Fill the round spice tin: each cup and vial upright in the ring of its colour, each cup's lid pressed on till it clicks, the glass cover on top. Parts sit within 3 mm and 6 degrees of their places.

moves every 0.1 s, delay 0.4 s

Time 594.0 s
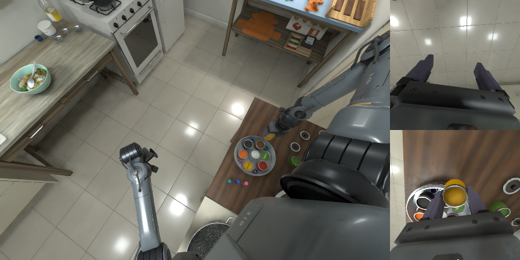C569 R605710320500600500600500500053e619566324 L440698282500600500431500428094e469644197

R471501457499500500500
R472502460e515530476
R477504468
R484505476
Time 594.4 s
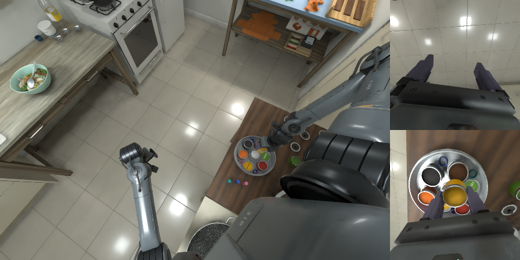C569 R591710301500600500600500500053e624574319 L440698282500600500431500428094e469644197

R491504488
R497501496
hold
hold
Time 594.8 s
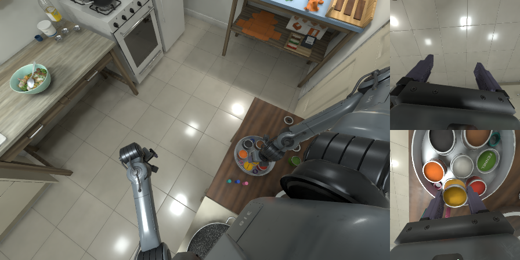C569 R580711285500600499600500500053e629585309 L440698282500600500431500428094e469644197

R500510500
R501519501
R501519500
R500515500501500500500
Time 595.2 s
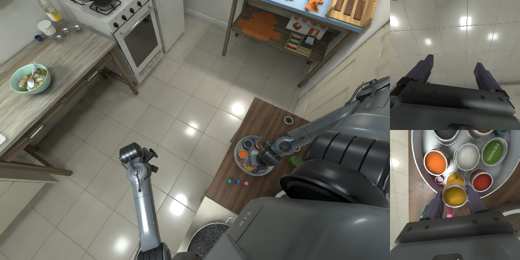C569 R579712283500600500600500500053e630587308 L440698282500600500431500428094e469644197

R500512500
R500510500
R500508501
R500507500
